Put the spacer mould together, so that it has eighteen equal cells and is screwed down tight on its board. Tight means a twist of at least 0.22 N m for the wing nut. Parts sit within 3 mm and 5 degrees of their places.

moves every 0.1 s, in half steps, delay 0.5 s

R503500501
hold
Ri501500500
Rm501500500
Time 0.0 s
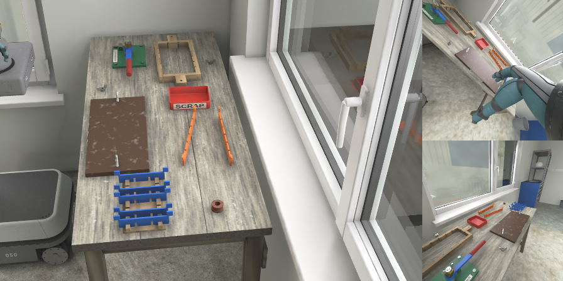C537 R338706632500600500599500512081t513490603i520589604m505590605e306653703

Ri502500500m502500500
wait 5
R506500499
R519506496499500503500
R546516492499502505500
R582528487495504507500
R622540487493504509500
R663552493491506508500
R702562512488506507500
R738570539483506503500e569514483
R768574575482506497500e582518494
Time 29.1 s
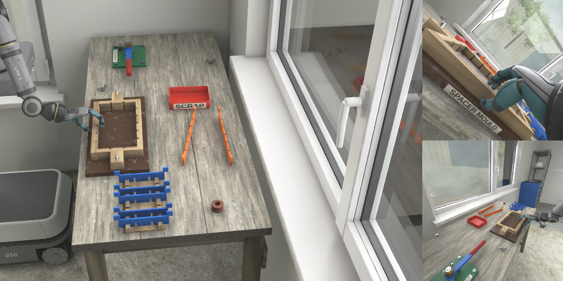C537 R409776641551586506585449512033t513516604i521562606m506562605e335684665

R501446502
R501466502
hold
hold
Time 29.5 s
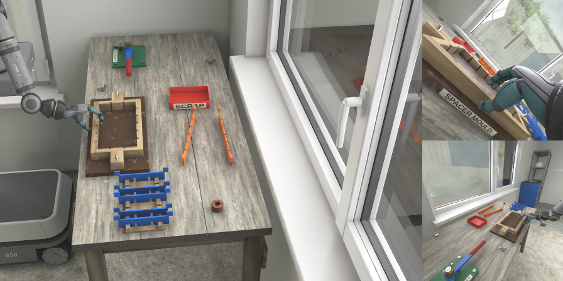C537 R409771641551586506585449512038t513511605i521562606m506562605e333681667

hold
hold
hold
B502496500
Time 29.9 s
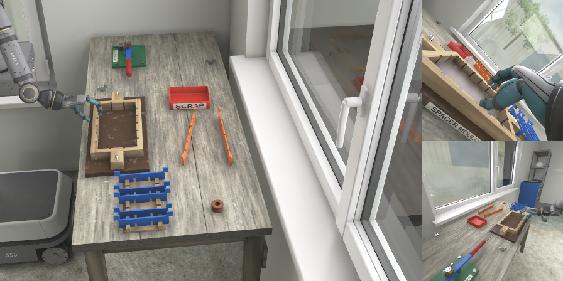C537 R409764641551586506585449512033t513516605i521562606m506562605e332676670

B504488500
B508478500
B511470501
B514462501
B516455501
B519449501
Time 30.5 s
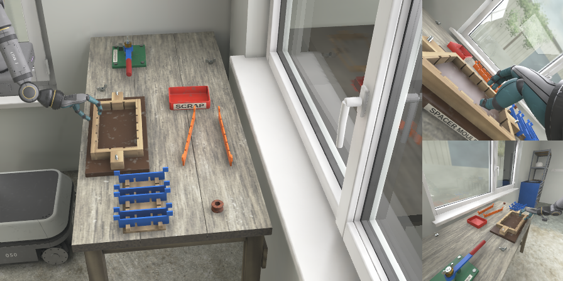C537 R409763640551586506585449512033t513516605i521562606m506562605e333676668

B521443501
B522439501
B523436501
B524435501
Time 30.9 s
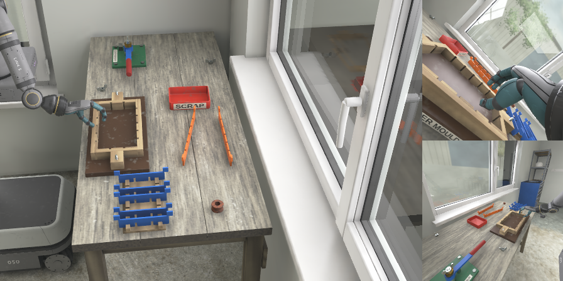C537 R416763627551586506585449512033t513516605i521562606m506562605e340676653

B525434501
B524435501
B523437501
R500498500 B522440501
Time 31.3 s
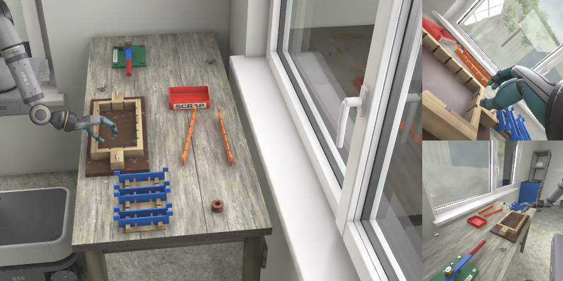C537 R428764604551586507585449512033t513516605i521562606m506562605e353676629

B521444501
B518450501
B516457501
B513464501
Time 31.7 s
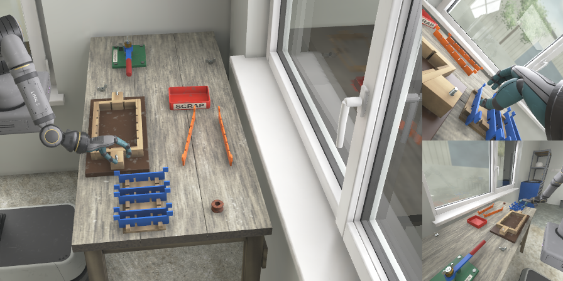C537 R442764578551586507585449512033t513516605i521562606m506562605e367676603

B511471500
B507480500
B504489500
hold
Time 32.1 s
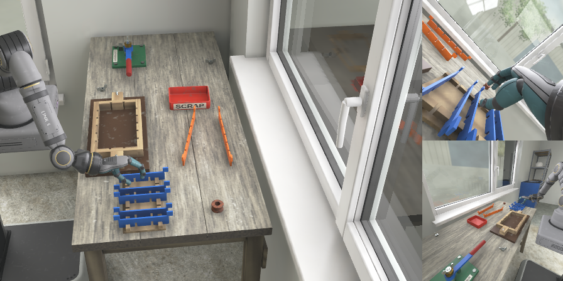C537 R454764556551586507585449513033t513516605i521562606m506562605e378676583

hold
hold
hold
hold
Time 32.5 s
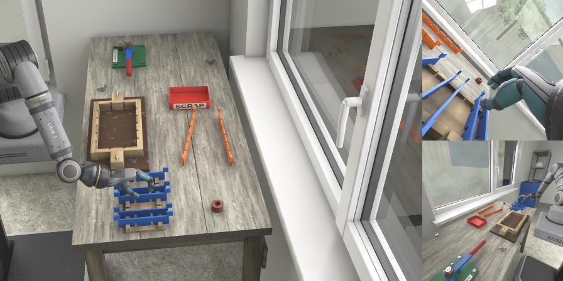C537 R460764546551586507585449513033t513516605i521562606m506562605e382676574

R511500515499500503500t500506499i499494499m500496500
R522500534500500504500
R541498564499500507500i500495500m500496501
R558498589498500513500t500503499i500499500m500499500
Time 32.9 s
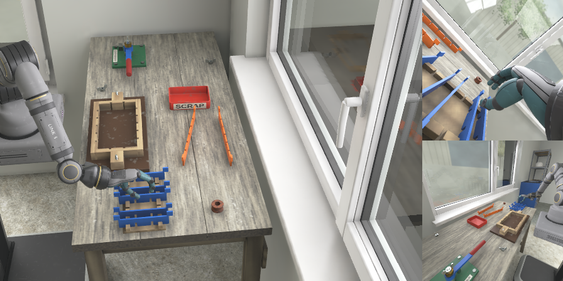C537 R460763546551586507585449513033t513516605i521562606m506562605e382676574

R570498612497500515500t501516495i499493498m499493497
R576498622498502517500t500501500i500499500m500498499
R579498627498502517500t501510497i499494499m500493498
R581498631498502517500t499493502i501503501m500502501
R581498631498500517500m500502502
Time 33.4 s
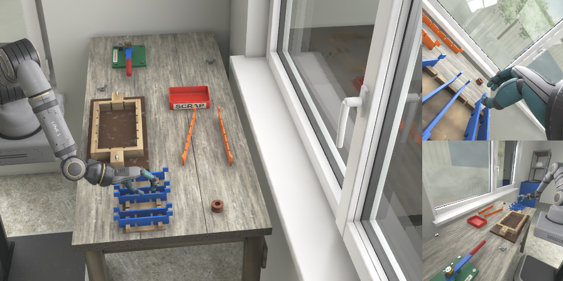C537 R463763552549587507586451513023t513522604i520556605m506558605e384674577

R582498633496500518500
R582498633498500517500m500501501
R581498631498502517500
R580500632498502517500
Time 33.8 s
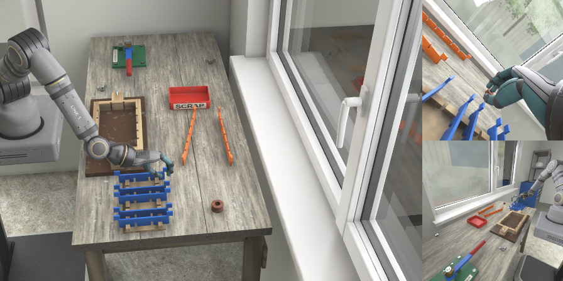C537 R475764570540591505590459512009t514531602i519552604m505552603e390671586

R580498632498502517500
R581498631498500517500
R581498631498500517500
R581498631498500517500
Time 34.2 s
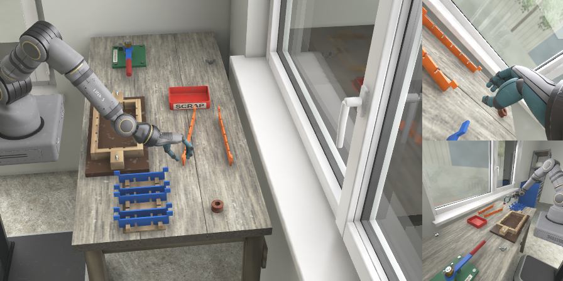C537 R488764591531595504594468513020t512523604i520556605m505555606e396672594

R580498629498502517500
R575502620497502515500
R569506608499502514500
R551510581499500510500
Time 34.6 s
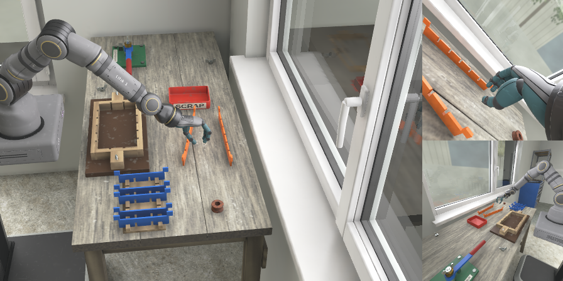C537 R501764612522598503597478513020t512523604i520556605m505555606e405677602

R534510552499500507500
R518508527
hold
hold
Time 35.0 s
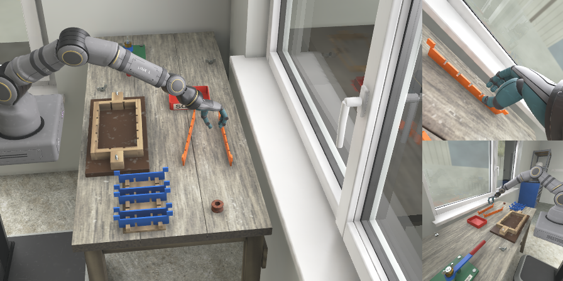C537 R513764632512599502598488512020t512523604i520556605m505555606e414688611

hold
hold
hold
hold
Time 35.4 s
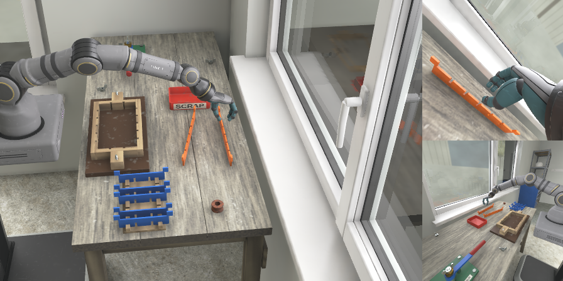C537 R518766641508600501599492512020t512523604i520556605m505555606e417696615

R501498497
hold
hold
R499498498
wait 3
R499512498
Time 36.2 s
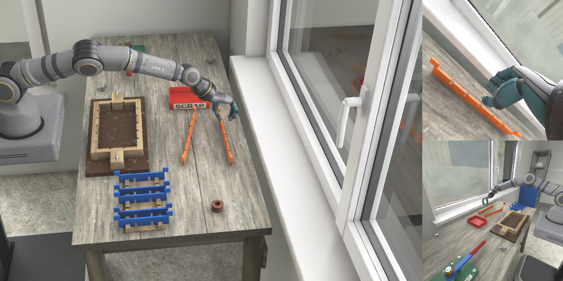C537 R518766641508600501599492512020t512523604i520556605m505555606e417696615

R497526495
R496546493
R497560490
R499564494500498500500
R498560497
R499546498
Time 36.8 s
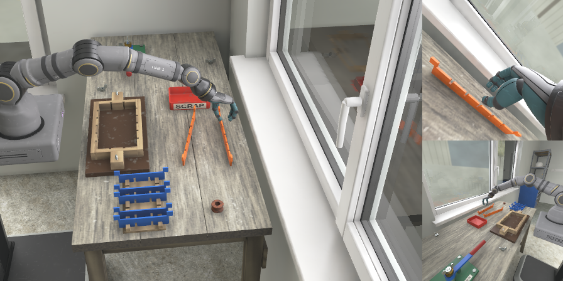C537 R518767641508600501599492512020t512523604i520556605m505555606e418696615

R499530498
hold
R499506498
hold
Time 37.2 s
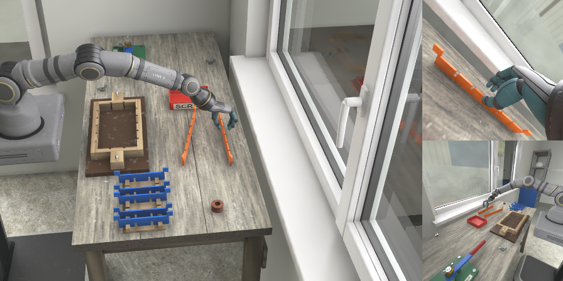C537 R518777640508600501599492513020t512523604i520556605m505555606e419701615

hold
hold
Rt500502500i500498500m500497499
Rt500504500i500496500m500494499
